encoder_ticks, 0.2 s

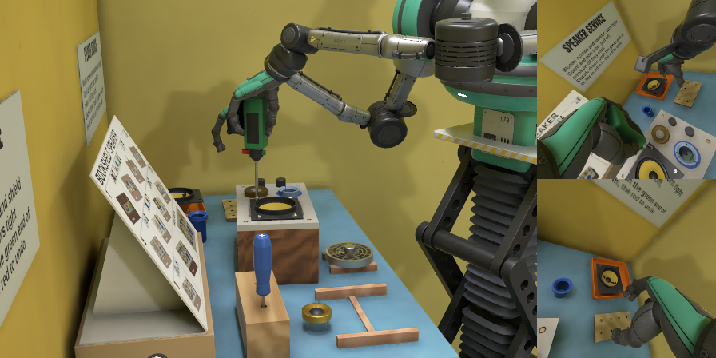R joints -5 24 28 121 4 -94 37, 365 -501 196, 1 0 -100, 56 -83 1, 60, tips 15 9 124, 24 84 125, 6 84 125, -10 40 66, -21 39 60. L joints 88 -10 -89 68 71 -53 31, 432 -284 292, -5 -8 -100, -59 81 -4, 36, tips 17 -21 125, 22 -72 126, 4 -71 125, -12 -68 120, -28 -66 109. Torso joints 373. Base. Camera 1107 858 593, -50 -81 -30, -85 53 -2
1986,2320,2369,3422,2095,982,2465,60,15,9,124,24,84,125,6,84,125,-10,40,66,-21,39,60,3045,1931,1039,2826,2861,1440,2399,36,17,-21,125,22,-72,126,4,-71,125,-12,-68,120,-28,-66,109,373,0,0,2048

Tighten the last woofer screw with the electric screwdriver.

1988,2321,2368,3419,2095,983,2465,60,15,9,124,24,84,125,6,84,125,-10,40,67,-21,39,59,3038,1929,1033,2822,2857,1445,2398,20,19,-59,111,21,-50,120,5,-61,123,-12,-63,119,-28,-66,109,373,0,0,2048
